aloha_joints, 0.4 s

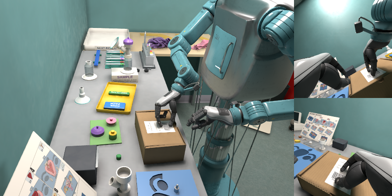R joints 47 -6 -88 80 3 -62 107, 394 205 96, 3 50 -87, 100 0 3, 12, tips 16 28 124, 16 66 125, 7 44 74. L joints -46 20 12 130 47 -5 -12, 321 297 152, 65 -21 -73, -76 -9 -65, 5, tips 15 -32 125, 15 -61 126, 6 -44 74. Torso joints 480. Base. Camera 641 954 684, -18 -84 -52, -98 18 6
[-0.800, 0.352, 0.213, 2.270, 0.822, -0.096, -0.211, 0.05, 0.015, -0.032, 0.125, 0.015, -0.061, 0.126, 0.006, -0.044, 0.074, 0.823, -0.104, -1.538, 1.390, 0.061, -1.088, 1.868, 0.13, 0.016, 0.028, 0.124, 0.016, 0.066, 0.125, 0.007, 0.044, 0.074, 0.480, 0.000, 0.000, 0.000]

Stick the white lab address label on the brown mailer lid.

[-0.810, 0.371, 0.225, 2.267, 0.834, -0.085, -0.201, 0.06, 0.015, -0.032, 0.125, 0.016, -0.060, 0.125, 0.006, -0.044, 0.074, 0.816, -0.107, -1.543, 1.367, 0.047, -1.067, 1.871, 0.13, 0.015, 0.028, 0.124, 0.015, 0.066, 0.125, 0.007, 0.044, 0.074, 0.479, 0.000, 0.000, 0.000]
